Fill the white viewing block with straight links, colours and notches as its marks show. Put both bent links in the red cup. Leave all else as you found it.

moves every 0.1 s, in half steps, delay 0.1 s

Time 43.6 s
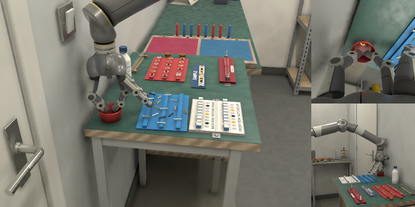C529 R464624463500600500597500525007t500484676i530617664m500514678r470619662e542515417

Ri500505496r500505495
Ri500505495r500505496
R500498500i500504496r500503497
R500484500i500504496r500505496
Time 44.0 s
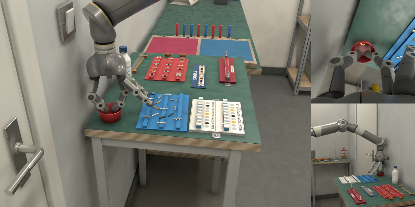C529 R464624463500600500597500525008t500483676i530620661m500514678r470622659e542515417

R504468500500502500500i500503497
R528458496500506500500
R555460491500510500500
R581474488500512500500i500503497
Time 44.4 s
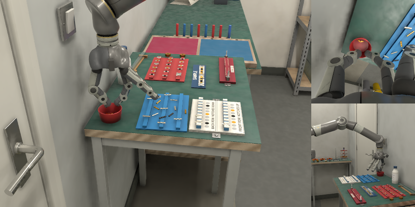C529 R470617462500600500598500521008t500483676i530619662m500514678r470625657e546505413

R596490486500514500500i500503497
R600498486499514498500i500503497e539428475
R600500486501514497500i500503497e539436480
R603500486501516497500i500503497
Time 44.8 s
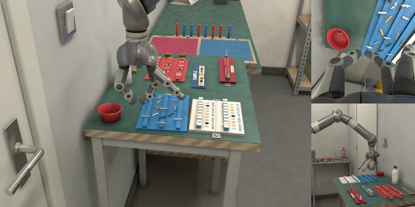C529 R492615459499600500599501511008t500483676i530617664m500514678r470625657e554488407

R600500486499514498500i500504496
R591504486499514498500
R581510488501512497500i500506495
R558518492501508497500
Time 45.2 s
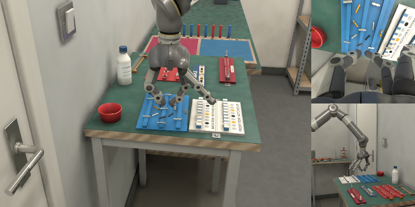C529 R512616456499600500600501500008t500483676i530616665m500514678r470625657e562478404

R532522495499504498500
R512516500499502498500i500505496
Ri500505496
Ri500505496
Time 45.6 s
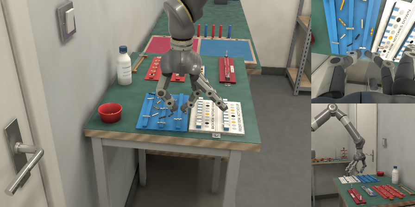C529 R517620455500600500600500498008t500483676i530620661m500514678r470625657e562478405

Ri500504496
R500502500i500503497
R500512500
R500524500
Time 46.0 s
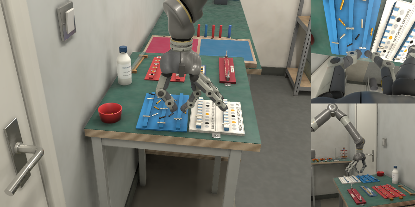C529 R517621455500600500600500498008t500483676i530624657m500514678r470625657e561479405

R500526500500498500500
R500522500
R500514500
R500508500
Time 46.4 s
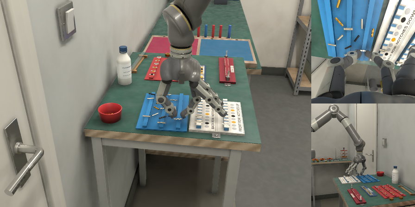C529 R517625455500600500600500499008t500483676i530624657m500514678r470625657e559482406

R500504500
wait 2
Rt500503500m500496500
Rt500504500m500495500
Rt500504500m500495500
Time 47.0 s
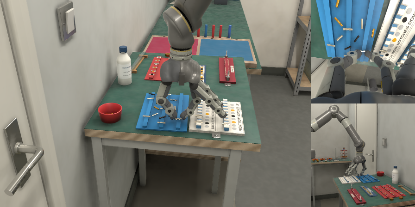C529 R517626455500600500600500499005t500484676i530624657m500513678r470625657e559482406

Rt500504500m500495500
Rt500499500m500499499
Rt500503499i500498502m500494498r500497502
Rt500504498i500493506m500492496r500493506
